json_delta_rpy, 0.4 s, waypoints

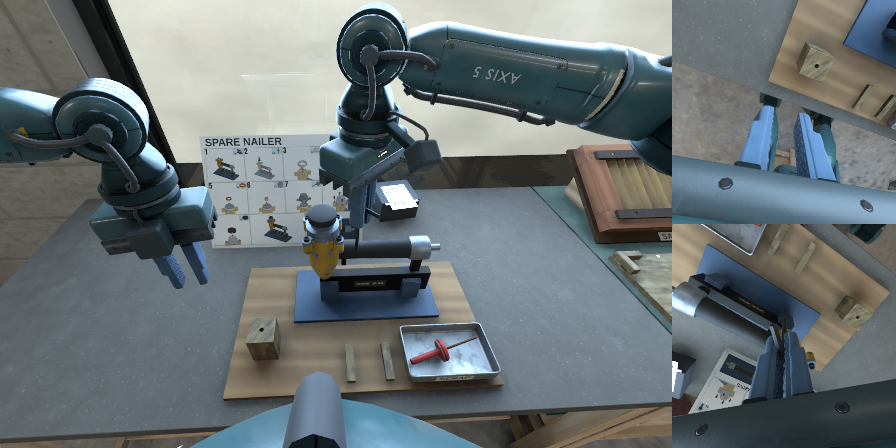R 418 -55 327, 0 0 -100, -70 72 0, 4. L 361 180 281, -6 -4 -100, 15 -99 3, 21. Base. Head -3 42. Camera 112 -4 592, 74 -4 -67, -5 -100 0

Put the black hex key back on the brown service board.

{"right": {"position": {"x": -41.0, "y": -15.9, "z": -15.3}, "rotation": {"roll": 0.4, "pitch": -0.3, "yaw": 50.7}, "grip": 0.00}, "left": {"position": {"x": -10.2, "y": -56.7, "z": -18.4}, "rotation": {"roll": -1.3, "pitch": 12.5, "yaw": 25.2}, "grip": 0.20}, "base": {"forward": -0.2, "left": 0.1, "turn_left": 0.0}}
